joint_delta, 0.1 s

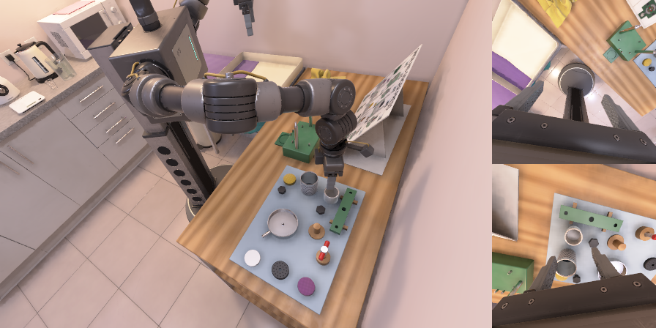R joints 108 38 -127 79 -67 19 132, 591 -398 139, -1 0 -100, -4 -100 0, 65. L joints 134 21 -86 121 -84 45 -166, 368 121 413, 0 0 -100, 0 -100 0, 110. Torso joints 715. Camera 484 -844 766, -19 63 -76, 98 7 -19

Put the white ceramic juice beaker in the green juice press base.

R439490528439510480468500 L499500500502501499502500 T501
